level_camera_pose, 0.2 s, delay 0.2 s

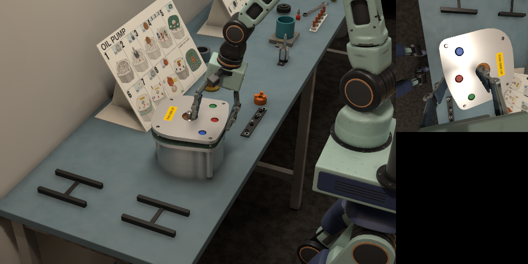R 29 951 1375, -23 97 5, -95 -23 22, 82. Base. Camera 1101, -1 59 81, 100 1 0
R507738594477597505405477522082 B500500500

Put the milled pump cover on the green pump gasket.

R507738594478597505405478522097
